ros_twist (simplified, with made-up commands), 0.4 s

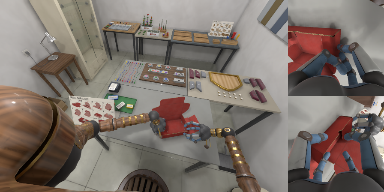R 590 -178 109, -4 83 -56, 62 46 64, 80, tips 0 -50 179, 49 0 179, 0 49 179, -49 4 179. L 545 41 62, 15 -24 -96, -95 21 -21, 54, tips 0 18 180, -26 0 113, 4 -56 177, -27 0 179. Base. Camera 105 29 1030, 60 23 -76, 36 -93 0

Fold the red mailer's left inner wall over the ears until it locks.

right_twist: {linear: {x: 0.000, y: 0.000, z: 0.000}, angular: {x: 0.00, y: 0.00, z: 0.00}}
right_gripper: {position: 0.080}
right_thumb: {thumb_x: 0.000, thumb_y: 0.000, thumb_z: 0.000}
right_index: {index_x: 0.000, index_y: 0.000, index_z: 0.000}
right_middle: {middle_x: 0.000, middle_y: 0.000, middle_z: 0.000}
right_ring: {ring_x: 0.000, ring_y: 0.000, ring_z: 0.000}
left_twist: {linear: {x: -0.005, y: -0.004, z: 0.007}, angular: {x: 0.01, y: -0.17, z: -0.48}}
left_gripper: {position: 0.032}
left_thumb: {thumb_x: 0.000, thumb_y: -0.004, thumb_z: -0.004}
left_index: {index_x: 0.000, index_y: 0.000, index_z: 0.000}
left_middle: {middle_x: 0.000, middle_y: 0.000, middle_z: 0.000}
left_ring: {ring_x: 0.000, ring_y: 0.000, ring_z: 0.000}
cmd_vel: {linear: {x: 0.000, y: 0.000}, angular: {z: 0.000}}
